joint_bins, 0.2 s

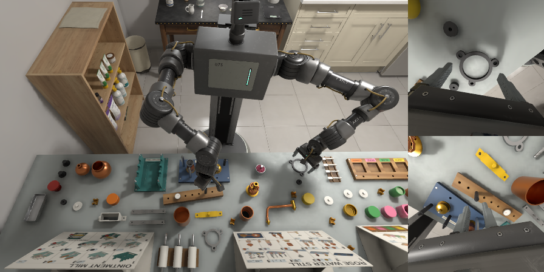R joints 100 4 -116 81 -66 14 107, 559 -67 141, -1 0 -100, 87 -49 0, 28. L joints 90 69 -121 123 -63 -17 87, 344 433 45, 0 0 -100, -80 -60 0, 104. Torso joints 728. Base. Camera 911 -43 1090, -54 -6 -84, -12 99 1

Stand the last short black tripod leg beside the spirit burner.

126 128 127 126 129 127 128 64 128 128 128 128 128 128 128 240 128 128 128 128
